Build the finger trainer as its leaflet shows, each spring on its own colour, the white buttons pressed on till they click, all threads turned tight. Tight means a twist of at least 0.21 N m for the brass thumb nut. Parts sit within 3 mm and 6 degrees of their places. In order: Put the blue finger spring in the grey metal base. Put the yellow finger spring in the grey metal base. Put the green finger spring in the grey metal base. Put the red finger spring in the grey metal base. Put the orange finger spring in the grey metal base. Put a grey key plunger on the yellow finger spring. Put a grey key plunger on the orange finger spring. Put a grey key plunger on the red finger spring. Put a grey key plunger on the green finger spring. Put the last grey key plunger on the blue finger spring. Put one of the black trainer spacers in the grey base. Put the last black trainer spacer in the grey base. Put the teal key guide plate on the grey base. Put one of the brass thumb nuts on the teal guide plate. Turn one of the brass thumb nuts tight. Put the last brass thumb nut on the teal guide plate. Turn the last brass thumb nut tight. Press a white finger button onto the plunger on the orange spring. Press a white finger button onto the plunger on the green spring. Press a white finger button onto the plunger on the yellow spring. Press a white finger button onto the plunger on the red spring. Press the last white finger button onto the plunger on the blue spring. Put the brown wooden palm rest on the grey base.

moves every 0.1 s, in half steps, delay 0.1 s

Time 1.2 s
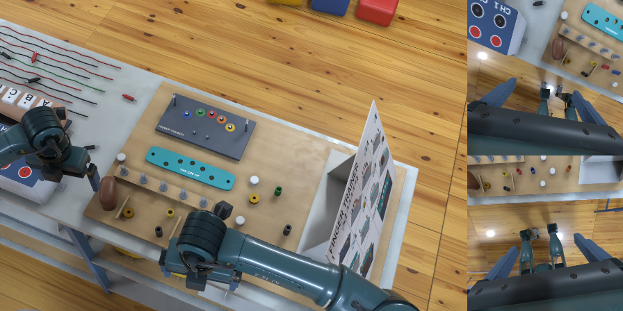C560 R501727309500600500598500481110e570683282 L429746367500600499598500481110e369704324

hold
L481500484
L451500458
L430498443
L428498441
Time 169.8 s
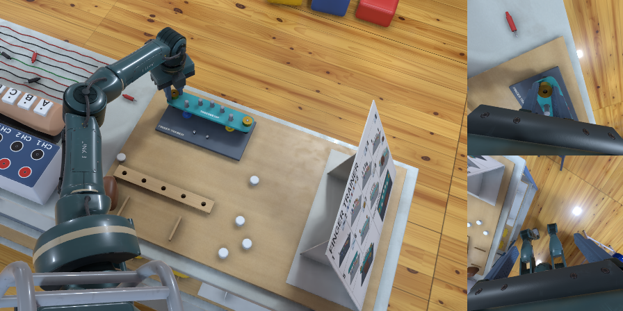C560 R544727262500600500531500405110e554683188 L479787458500600500589499545025e438717396

L500500498500584502500
L500500498500540502500
hold
hold
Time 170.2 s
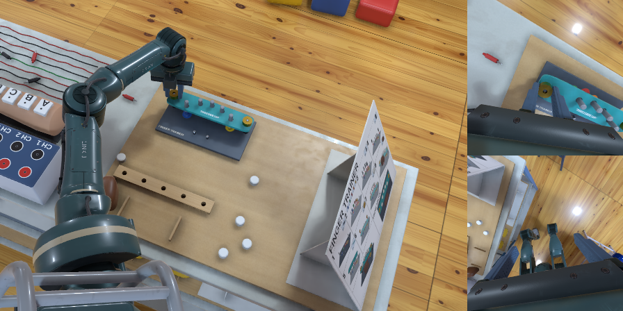C560 R544727262500600500531500405110e554683188 L479787458501600500599499487025e438717396

L500500498500500502510
hold
hold
hold
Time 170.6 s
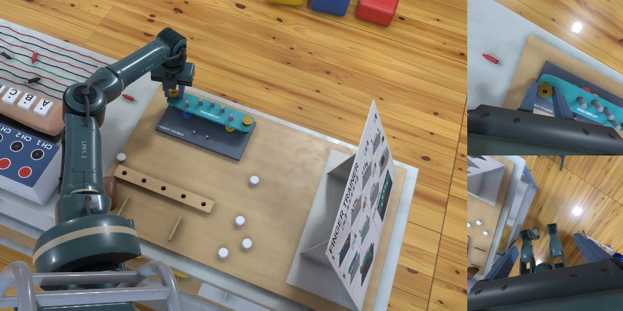C560 R544727262500600500531500405110e554683188 L479787458500600500599500486034e438717396

L500498502500490500500
L500498502500452500500
L500500500500410498500
L500502500500392498500
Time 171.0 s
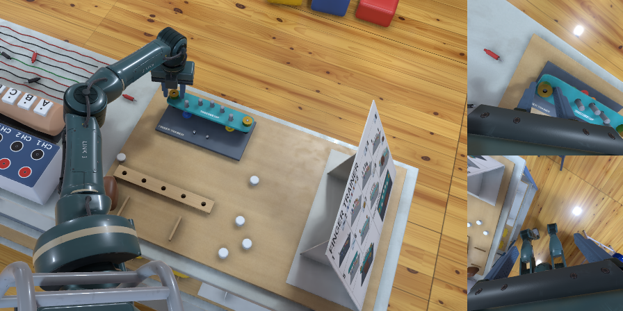C560 R544727262500600500531500405110e554683188 L479787458500600500600500502035e438717396

L500500500500388498500
L500500500502388500500
L498500500502386500500
L500500500500388498500
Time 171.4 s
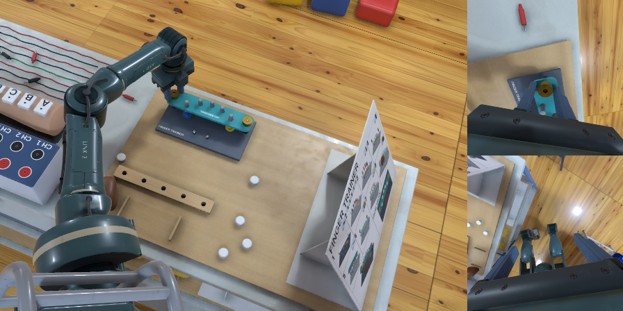C560 R544727262500600500531500405110e554683188 L479787458500600500565500576035e438718396

L500500500500388498500
L500500500502388498500
L500500500502388498500
L500500500502388498500e500494502
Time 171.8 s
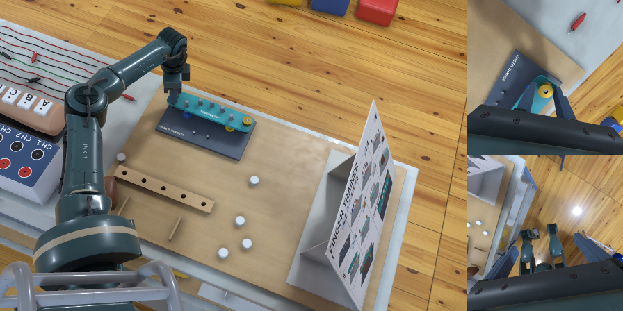C560 R544727262500600500531500405110e554683188 L479787458500600500486500599035e438718396

L500500500500388498500
L502500500500386498500
L500500500500388500500
L500500500502388500500
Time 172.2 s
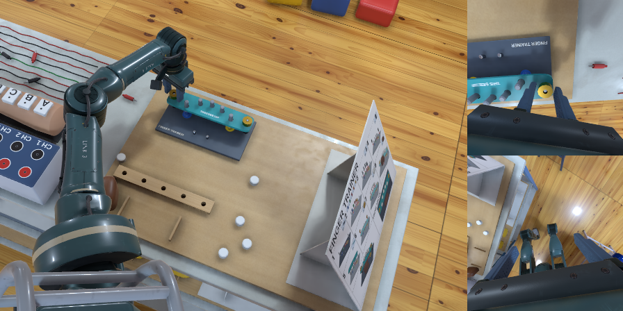C560 R544727262500600500531500405110e554682188 L479787458500600500416500554035e438717396

L500500500502388498500
L500500500502388498500
L498500500500388498500
L500500500500388498500
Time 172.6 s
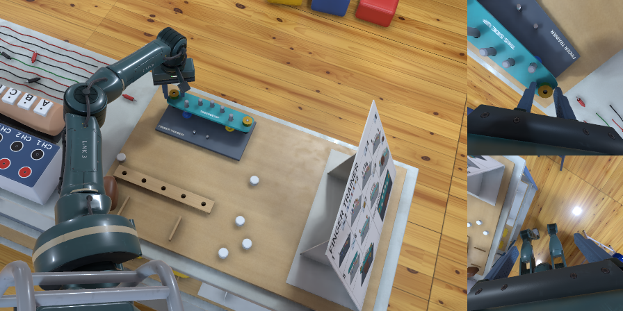C560 R544727262500600500531500405110e554682188 L479787458500600500404500471035e438717396

L500500500500388500500
L500500500500388500500
L500500500502396498485
L500500500502434498500
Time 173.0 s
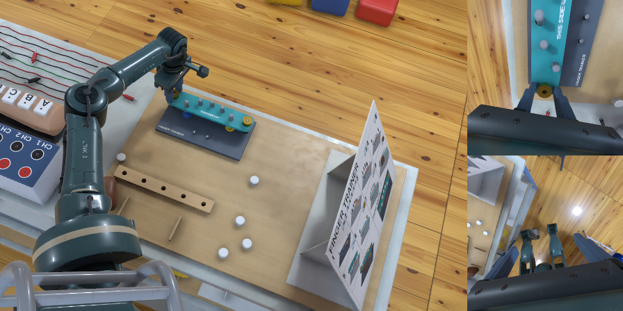C560 R544727262500600500531500405110e554682188 L479787458500600500459500409035e439718396

hold
hold
L500500498498508500500
L500500498498548502494
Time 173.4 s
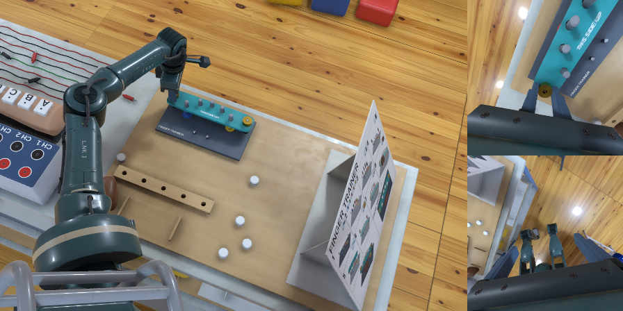C560 R544727262500600500531500405110e554682188 L479787458500600501487501401026e438717396

L500500498498592502500
L500500498498612502500
L500500498498616502500
L500500500498614502500
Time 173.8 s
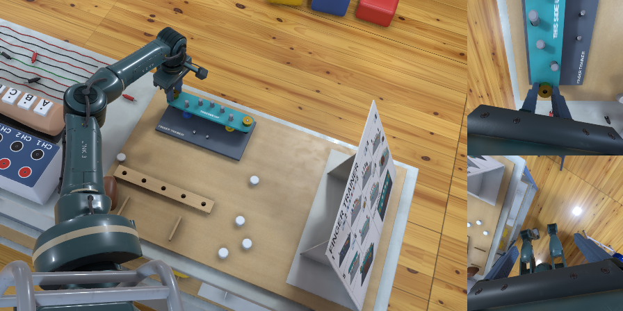C560 R544727262500600500531500405110e554682188 L479787458500600500434500425025e438717396

L500500500499616504500e502498502
L500500500499616504500
L500500500498616502500
L500500500500614502500
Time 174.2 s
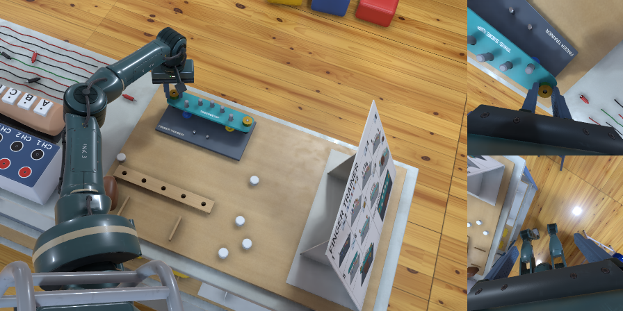C560 R544727262500600500531500405110e554683188 L479787458500600500400500502025e438717396

L500500500500614502500
L500500500499616504500
L500500498499616504500
L500500498500616502500
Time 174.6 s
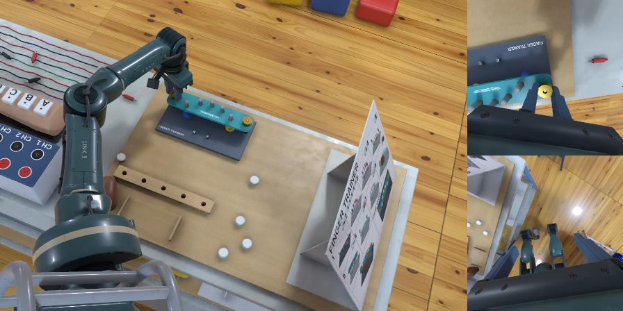C560 R544727262500600500531500405110e554682188 L479787458500600500437500578025e438718396

L500500498500616502500
L500500498498616502500
Re498500500 L500500498498616502500e504494501
L500500498500616502500
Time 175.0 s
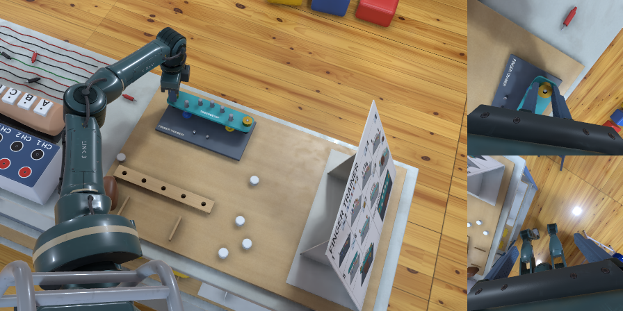C560 R544727262500600500531500405110e554682188 L479787458500600500521500598025e438718396

L500500498499618504500
L500500498497616504500
L500500498497616504500
L500500498497616504500
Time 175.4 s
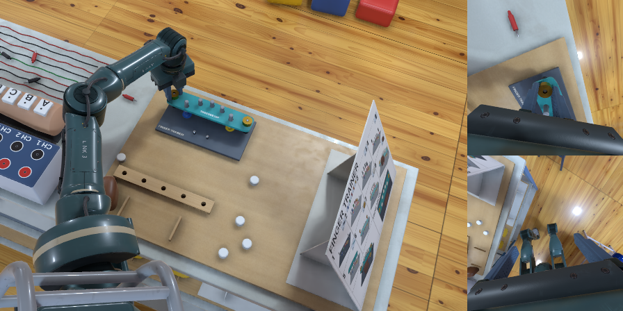C560 R544727262500600500531500405110e554682188 L479787458500600501588499547025e438717396

L500500498498608502500
L500500498498566502500
L500500498500524502500
hold
